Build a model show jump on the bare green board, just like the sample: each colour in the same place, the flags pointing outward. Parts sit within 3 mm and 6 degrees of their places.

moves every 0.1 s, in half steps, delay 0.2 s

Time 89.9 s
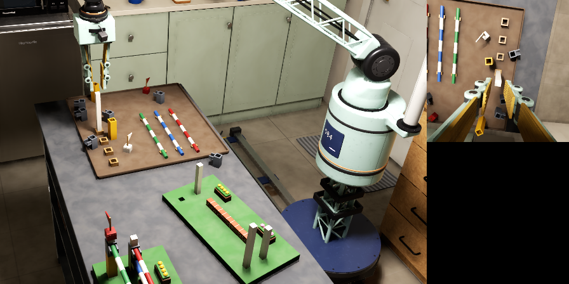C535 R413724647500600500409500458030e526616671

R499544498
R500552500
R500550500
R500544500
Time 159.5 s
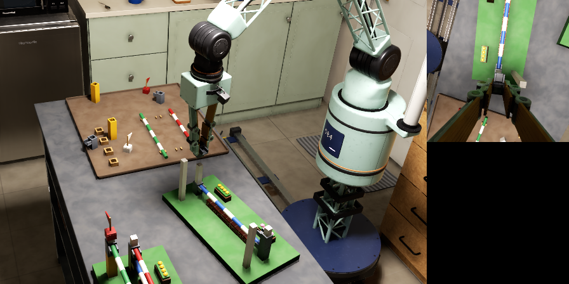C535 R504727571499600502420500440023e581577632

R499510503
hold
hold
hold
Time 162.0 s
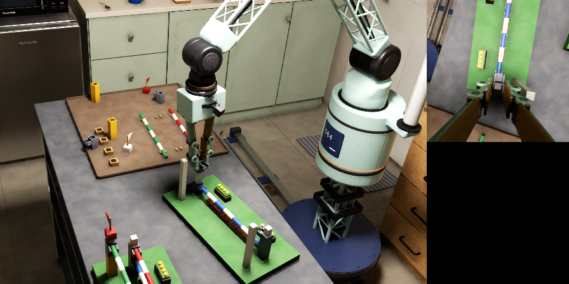C535 R505741570505600494421501439023e574582631

R500532500
R500522500
R500512500498500501515
R501504502498500501510
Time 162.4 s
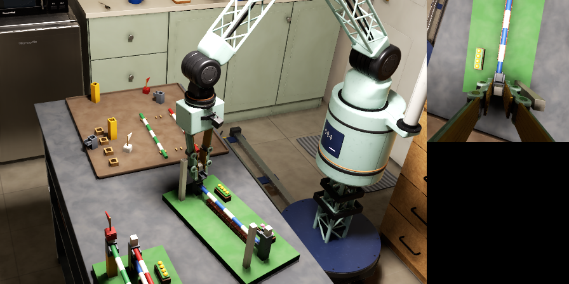C535 R505750570505600494421501439023e570587628

R500500500
hold
hold
hold
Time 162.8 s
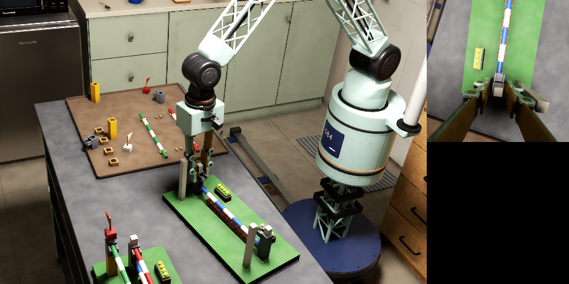C535 R505751570505600494421500439033e570587628

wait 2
R500484500
R500464500
R501444502
R500434500502500499490
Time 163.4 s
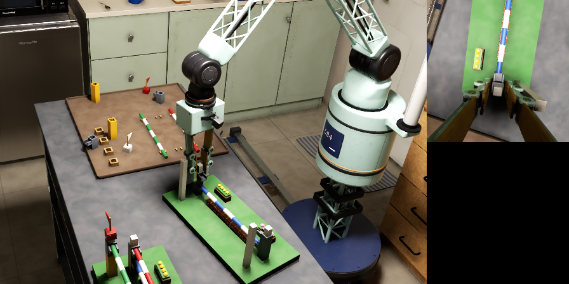C535 R505749570505600493421500439033e570587629

R500434500
R501442504
R497458514
R493470531502502499500
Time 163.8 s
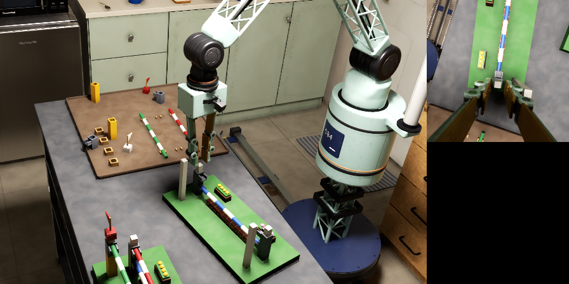C535 R505733570504600494421500439023e577579633

R489488554502504499500
R487502574502504499500
R484516590502506499500
R481526598503508501500
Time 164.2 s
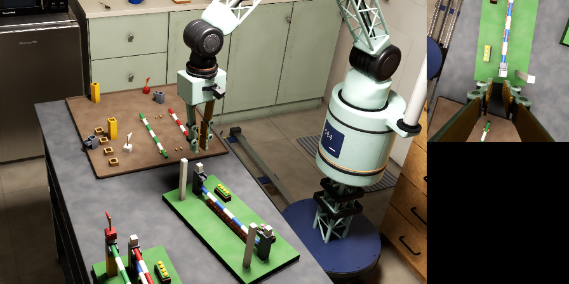C535 R503729579504600494420500441023e578576638

R482530600503508501500
R484532599504508500500
R483538597505508502500
R483540597505506502500
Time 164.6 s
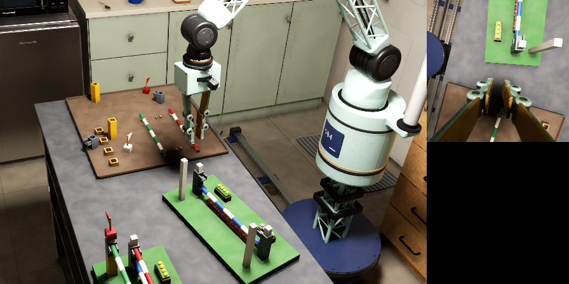C535 R499735600503600494416500445023e575574648

R483538597505506502500
R481540598507508501500
R483540597507508501500
R482542595505508502500
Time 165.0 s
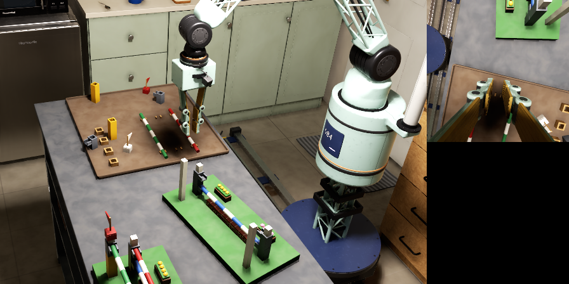C535 R496744622502600496414500450023e570574657

R484542595505508502500
R483540591506506504500
R484534584505506502500
R489528574505506502500
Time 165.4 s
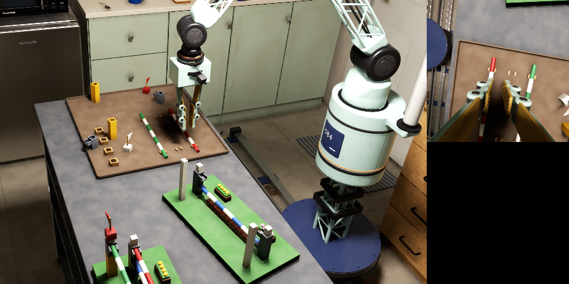C535 R491754646501600498410500455023e561577669

R489524558
R492520544
R495514530
R497510519
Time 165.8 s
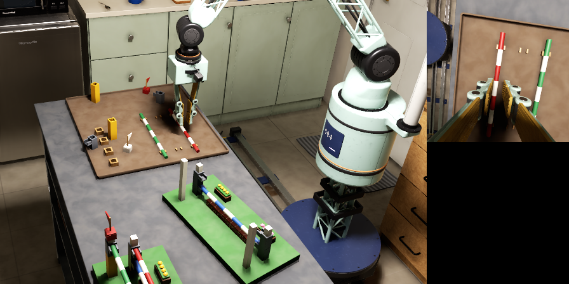C535 R489759659501600499409500458023e557580675

R499504509
hold
hold
hold
